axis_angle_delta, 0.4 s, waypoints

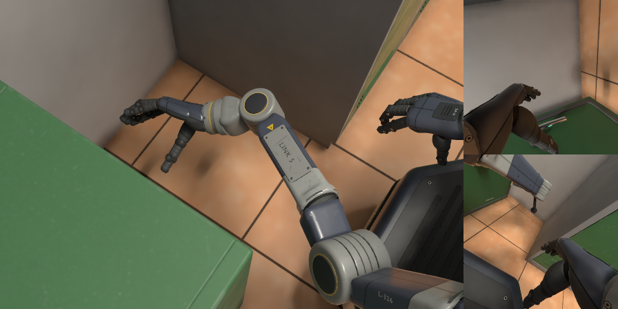R 272 -117 298, 0 0 -100, 100 0 0, 96, tips 15 -12 123, 21 106 124, 4 106 125, -13 107 122, -28 104 102. L 683 132 236, 31 83 -47, -94 34 -1, 96, tips 15 12 123, 22 -106 124, 4 -106 125, -13 -107 122, -27 -102 103. Camera 333 373 1187, 20 -30 -93, -83 -56 0

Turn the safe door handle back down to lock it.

done
